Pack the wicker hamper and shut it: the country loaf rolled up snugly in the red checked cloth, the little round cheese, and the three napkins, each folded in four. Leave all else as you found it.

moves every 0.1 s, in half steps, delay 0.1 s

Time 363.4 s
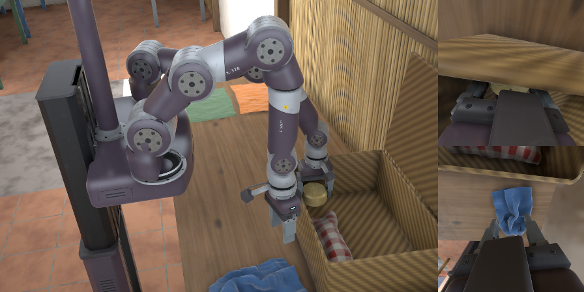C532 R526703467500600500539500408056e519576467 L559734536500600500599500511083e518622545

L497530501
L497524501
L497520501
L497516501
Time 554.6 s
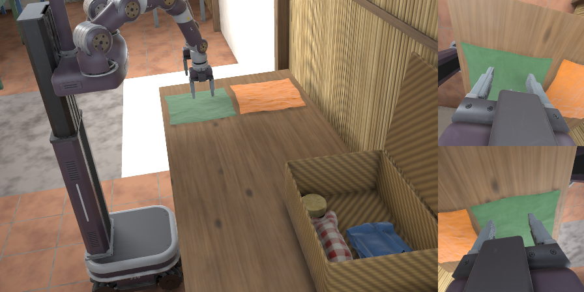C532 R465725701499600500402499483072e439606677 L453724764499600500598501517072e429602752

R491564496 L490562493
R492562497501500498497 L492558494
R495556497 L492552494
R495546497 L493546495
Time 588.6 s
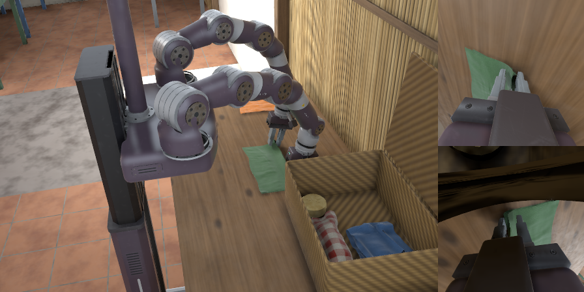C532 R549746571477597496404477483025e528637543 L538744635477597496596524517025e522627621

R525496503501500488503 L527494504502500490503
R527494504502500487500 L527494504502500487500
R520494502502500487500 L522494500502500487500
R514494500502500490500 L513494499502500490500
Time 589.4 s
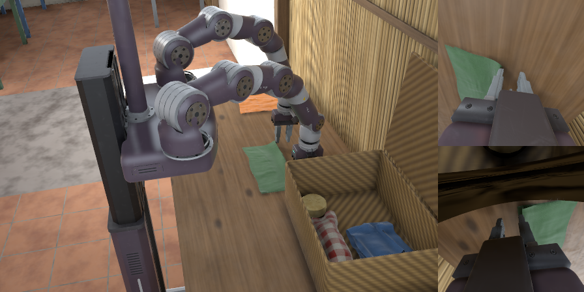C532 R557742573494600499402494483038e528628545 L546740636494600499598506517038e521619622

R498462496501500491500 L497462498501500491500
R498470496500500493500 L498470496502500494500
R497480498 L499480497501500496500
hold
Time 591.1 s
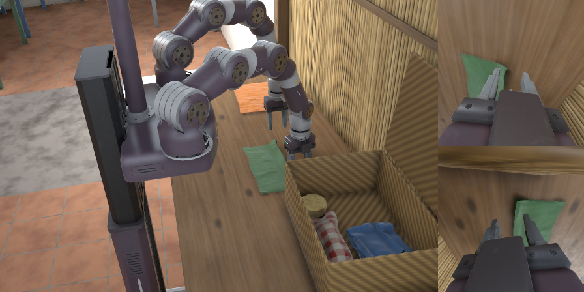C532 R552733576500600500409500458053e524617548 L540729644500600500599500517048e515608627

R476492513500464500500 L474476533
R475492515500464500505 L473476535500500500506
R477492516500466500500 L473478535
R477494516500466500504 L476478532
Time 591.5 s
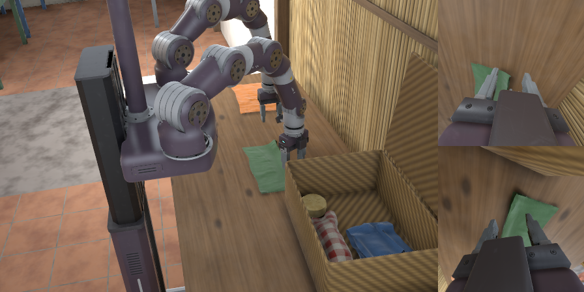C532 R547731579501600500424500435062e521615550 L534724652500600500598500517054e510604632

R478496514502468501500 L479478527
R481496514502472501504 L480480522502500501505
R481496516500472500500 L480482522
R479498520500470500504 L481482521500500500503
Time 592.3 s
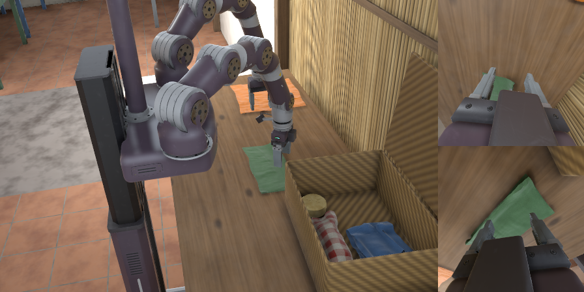C532 R538731588500600500463500407079e515616556 L526716663500600500599500517065e502598638

R476500525500464500500 L481478521
R476500525502464501504 L480480518500500500503
R477500526502466501500 L480482518
R479498524501468498503 L483482517
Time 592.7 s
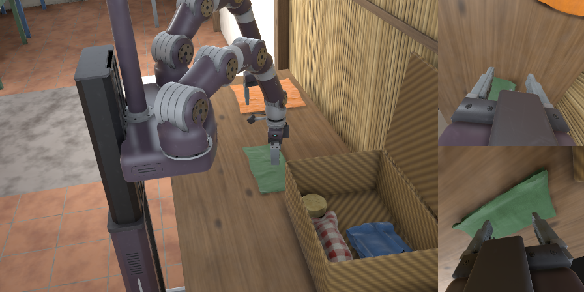C532 R534732593500600500486500401087e512618558 L522713667500600500599500517071e500596639

R480500522501470498500 L484484516
R482500519502472501500 L486484513500500500504
R484500516500476500500 L489486509
R488498514500482500503 L490488508
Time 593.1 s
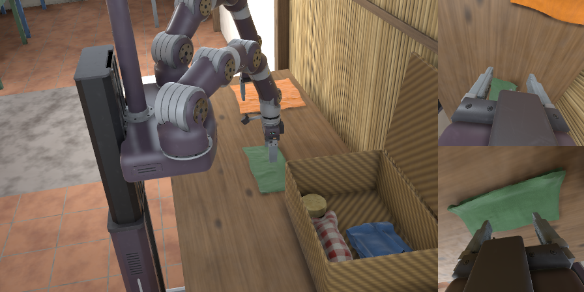C532 R530732599500600500510500401090e508620560 L519709671500600500599500517075e496593641

R492498509500488500500 L492492504
R495498504500492500500 L494494501
R497498501 L496496499
hold
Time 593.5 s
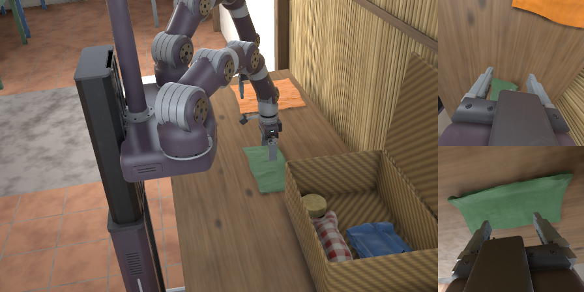C532 R529732600500600500517500401093e507621561 L518709672500600500599500517075e496593641

hold
R497504498
R497510498
R498518499
R498524499
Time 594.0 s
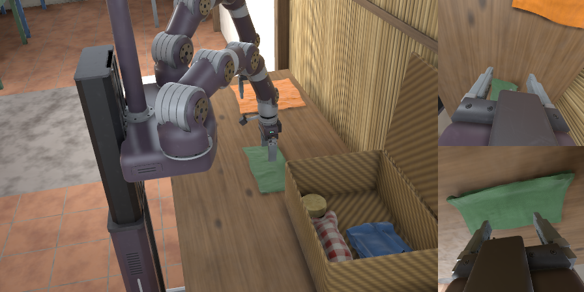C532 R529734601500600500517500401093e507624561 L518709672500600500599500517075e496593641

R498530499
R498534499
R498536499
R498536499
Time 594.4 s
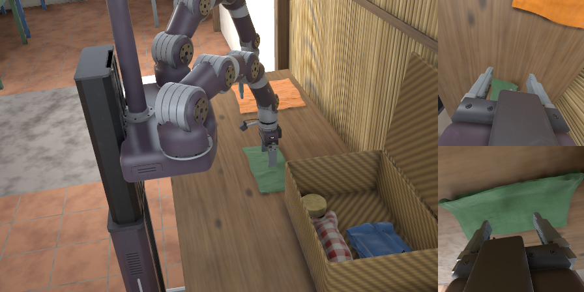C532 R529741601500600499517499401093e507632561 L518709672500600500599500517075e496593641

R498532499
R498526499
R498518499
R498512499
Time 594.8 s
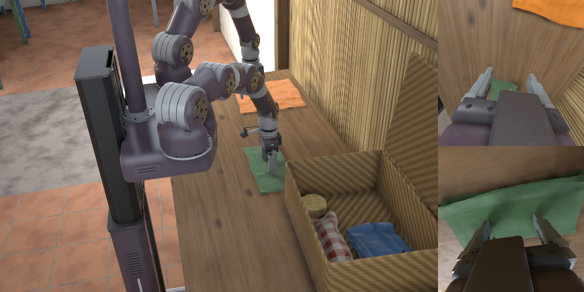C532 R529747601500600499517499401093e506638560 L518709672500600500599500517075e496593641

R498506499
hold
hold
R498502496502500501493
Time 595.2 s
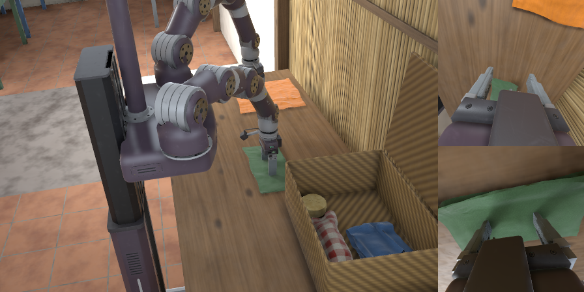C532 R529749601500600500517500401093e506640560 L518709672500600500599500517075e496593642

hold
hold
hold
R498502499
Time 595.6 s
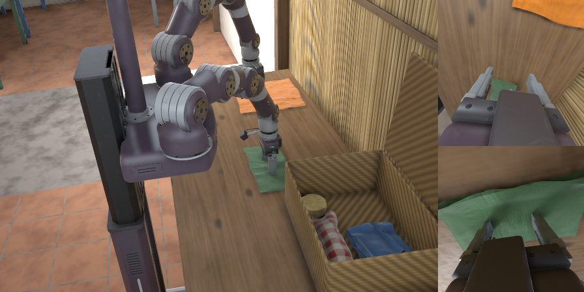C532 R529749601500600500517500401086e506640560 L518709672500600500599500517075e496593642

R498502499500500500493
hold
hold
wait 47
R498502496503500499493
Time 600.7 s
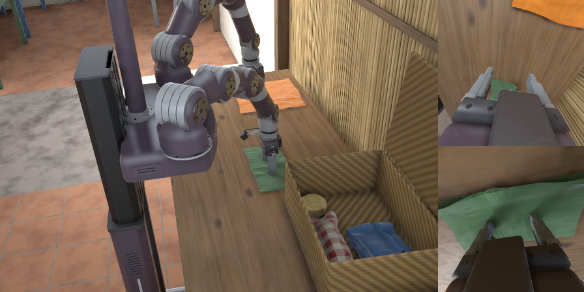C532 R529749601500600500517500401079e506640560 L518709672500600500599500517075e496593642

hold
R497502498500500500500
R497502498500500500497
hold
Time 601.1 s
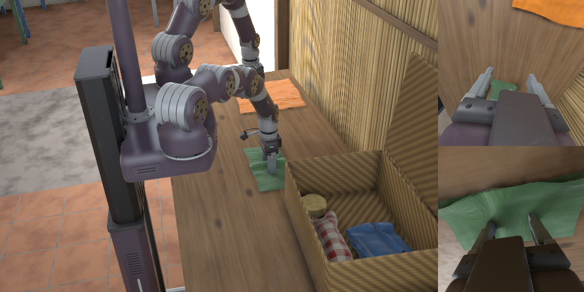C532 R529749601500600500517500401070e506640560 L518709672500600500599500517075e496593642

hold
R499502497500500500495
hold
hold
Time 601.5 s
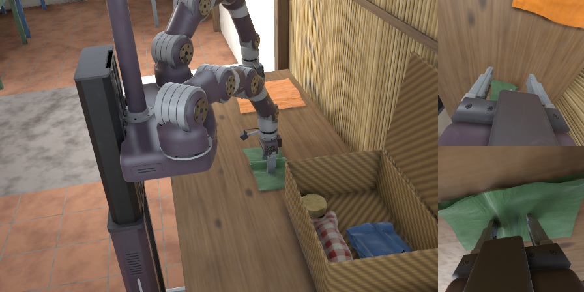C532 R529749601500600500517499401065e506640560 L518708672500600500599500517075e496593642

hold
R498502496502500501493
hold
R498502496500500500497
R498502496500500500493
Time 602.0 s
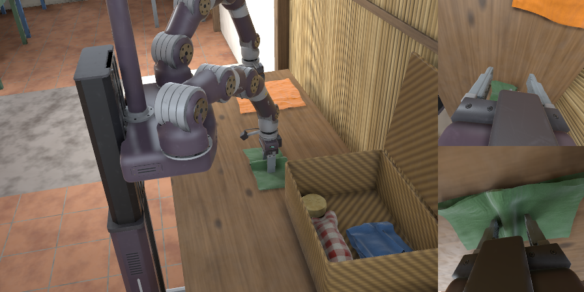C532 R529749601500600500517500401055e506640560 L518709672500600500599500517075e496593642

hold
R497502498500500500497
hold
hold
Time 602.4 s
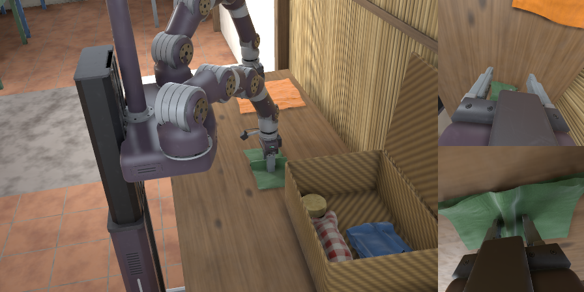C532 R529749601500600499517499401048e506640560 L518709672500600500599500517075e496593642

R498502496502500501496
hold
R498502496500500500497
hold
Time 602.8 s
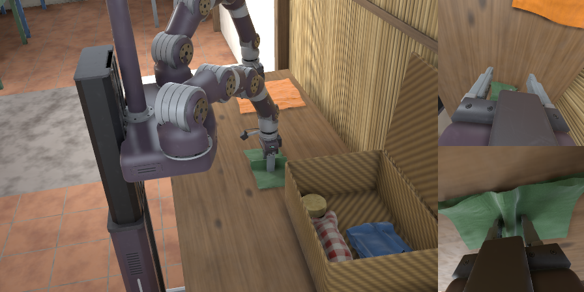C532 R529749601500600500517500401044e506640560 L518709672500600500599500517075e496593642

hold
R498502499500500500495
hold
R498502496503500499497
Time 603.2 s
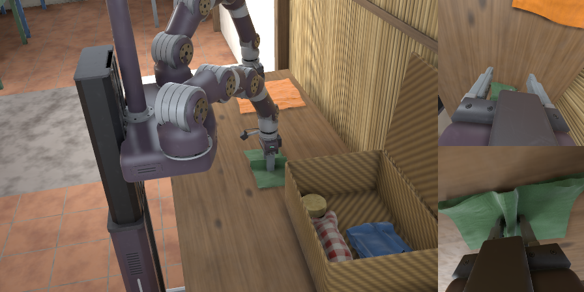C532 R529749601500600499517499401037e506640560 L518708672500600500599500517075e496593642

hold
R498502496500500500500
hold
R498502496500498500495
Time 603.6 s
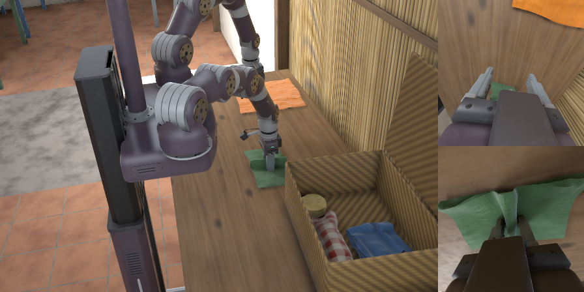C532 R529749601500600500517500401034e506640560 L518709672500600500599500517075e496593642

hold
hold
hold
R498502496500500500493
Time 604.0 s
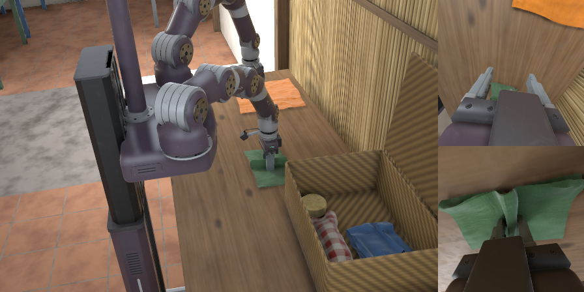C532 R529749601500600500517500402029e506640560 L518709672500600500599500517075e496593642

hold
hold
hold
R498502496500500500493
hold
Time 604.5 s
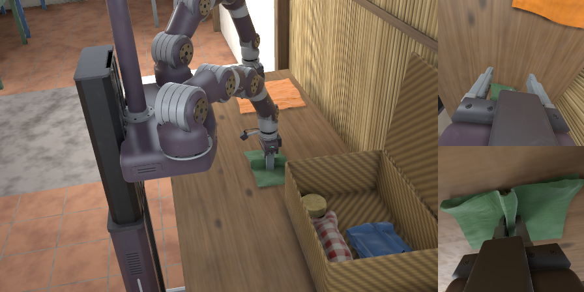C532 R529749601500600500517500402016e506640560 L518709672500600500599500517075e496593642

R498502496500500500497
hold
R498502496500500500493
R498502496500500500493
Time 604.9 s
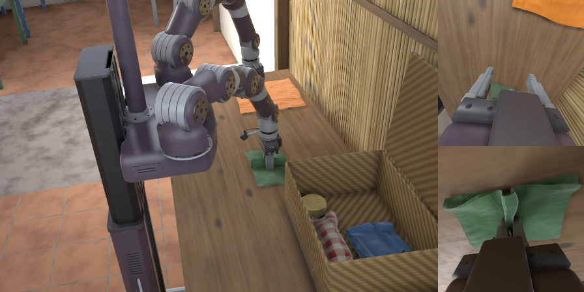C532 R529749601500600500517500402007e506640560 L518709672500600500599500517075e496593642

hold
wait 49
R498498496
R498492496
R498484496
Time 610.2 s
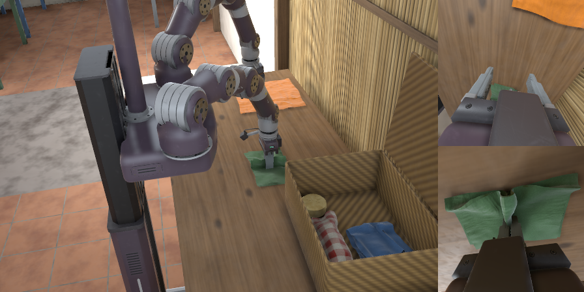C532 R529749601500600500517500402007e506640560 L518709672500600500599500517075e496593642

R498476496
R498468499
R498466499
R498466496
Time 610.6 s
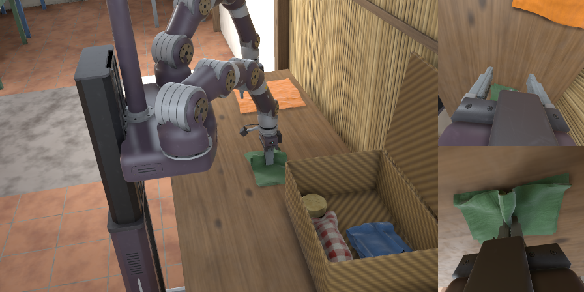C532 R529743601500600500517500402007e506634561 L518709672500600500599500517075e496593641

R498466496
R498468499
R498472499
R498480496
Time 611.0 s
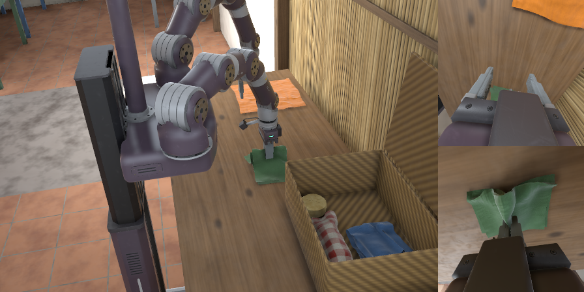C532 R529736601500600500517500402007e507625561 L518709672500600500599500517075e496593641

R498486496
hold
R498496499
hold
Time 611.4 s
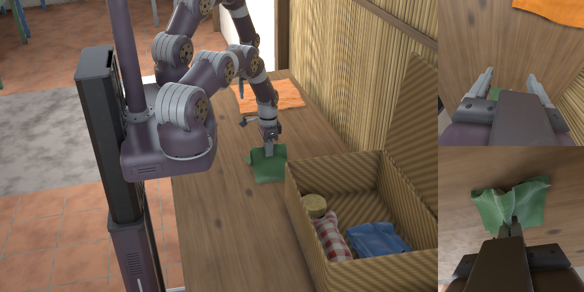C532 R529735601500600500517500402007e507624561 L518709672500600500599500517075e496593641

hold
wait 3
R499492497
R499484497
R499472497
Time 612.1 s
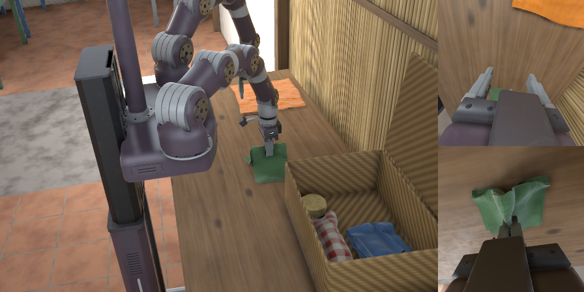C532 R529733601500600500517500402007e507622561 L518709672500600500599500517075e496593641

R498462496
R498452496
R497446498
R498442496
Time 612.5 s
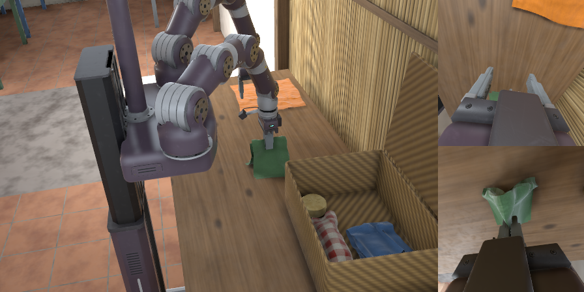C532 R529724601500600500517500402007e506613561 L518709672500600500599500517075e496593641

R498440496
R499442497
R499444497
R499448494
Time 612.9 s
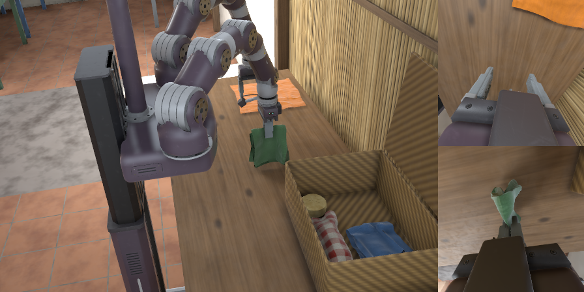C532 R529713601500600500517500402007e506605559 L518709672500600500599500517075e496593641

R500452493
R502452490500502500500
R504450483
R506448477499502502500
